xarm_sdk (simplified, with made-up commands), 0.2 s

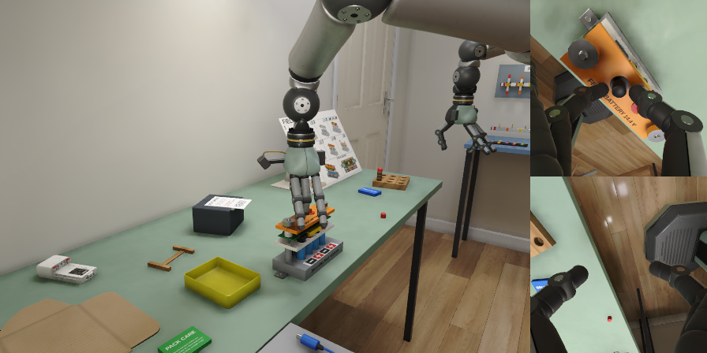R 447 -322 177, 0 -1 -100, -100 1 0, 62, tips 0 -41 138, 23 102 129, 0 39 140, -23 101 131. L 490 380 131, -1 -1 -100, 86 -50 -1, 21, tips 0 20 145, 23 -86 142, 0 -18 147, -23 -90 140. Base. Camera -48 949 428, 73 -63 -27, -66 -75 -1
right.set_servo_cartesian([446.6, -321.6, 177.0, -179.9, -0.4, -90.8])
right.set_gripper_position(418)
right.move_thumb(0.0, -40.9, 138.4)
right.move_index(23.0, 102.3, 129.3)
right.move_middle(0.0, 38.9, 140.0)
right.move_ring(-23.0, 101.0, 130.7)
left.set_servo_cartesian([489.5, 380.2, 130.7, -179.7, 0.5, 59.7])
left.set_gripper_position(139)
left.move_thumb(0.0, 20.2, 145.1)
left.move_index(23.0, -86.3, 141.6)
left.move_middle(0.0, -18.2, 147.2)
left.move_ring(-23.0, -89.6, 139.5)
base.move(0.0, 0.0, 0.0)

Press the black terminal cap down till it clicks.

right.set_servo_cartesian([446.5, -321.8, 177.0, -179.8, -0.4, -90.8])
right.set_gripper_position(420)
right.move_thumb(0.0, -41.2, 138.4)
right.move_index(23.0, 102.2, 129.3)
right.move_middle(0.0, 39.5, 140.4)
right.move_ring(-23.0, 103.3, 128.4)
left.set_servo_cartesian([489.7, 379.8, 131.8, -179.7, 0.5, 59.7])
left.set_gripper_position(131)
left.move_thumb(0.0, 19.2, 145.1)
left.move_index(23.0, -99.2, 132.3)
left.move_middle(0.0, -18.8, 147.1)
left.move_ring(-23.0, -97.9, 133.4)
base.move(0.1, 0.1, 0.0)
